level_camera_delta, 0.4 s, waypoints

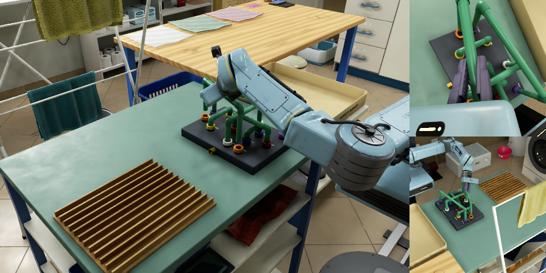R 55 437 905, -10 65 76, 83 -37 42, 13. Camera 612, 0 54 84, 100 0 0

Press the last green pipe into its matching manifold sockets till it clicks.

R500508500500500500487
